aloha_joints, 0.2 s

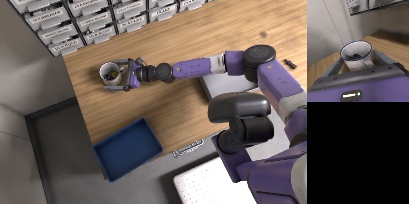R joints 25 61 -110 82 -38 -8 -77, 894 378 36, 47 81 -34, 86 -50 0, 110. Torso joints 440. Camera 423 368 988, 28 -12 -95, -39 -92 0
[0.438, 1.073, -1.925, 1.439, -0.667, -0.134, -1.339, 1.00, 0.440]

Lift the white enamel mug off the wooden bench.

[0.440, 1.073, -1.926, 1.441, -0.667, -0.134, -1.339, 0.64, 0.440]
